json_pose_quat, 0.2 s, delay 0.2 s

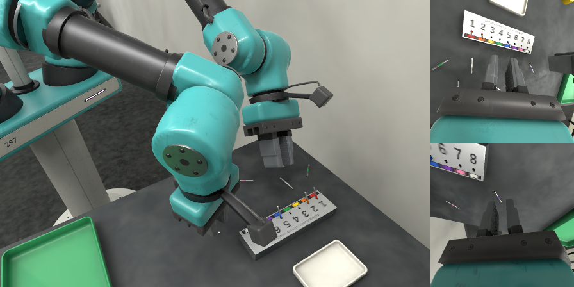R 811 -133 76, -5 11 -99, -3 -99 -11, 17. L 852 24 98, 44 -46 -77, -41 -87 28, 17. Camera 995 -351 467, -46 62 -64, 83 56 -6
{"right": {"position": [0.811, -0.133, 0.076], "rotation": [0.054, -0.998, 0.012, 0.028], "gripper": 0.017}, "left": {"position": [0.852, 0.024, 0.098], "rotation": [0.199, 0.927, -0.164, 0.273], "gripper": 0.017}}

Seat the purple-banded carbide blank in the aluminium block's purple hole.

{"right": {"position": [0.812, -0.107, 0.043], "rotation": [0.007, -0.995, -0.102, -0.002]}, "left": {"position": [0.821, 0.072, 0.103], "rotation": [0.300, 0.906, -0.115, 0.275]}}
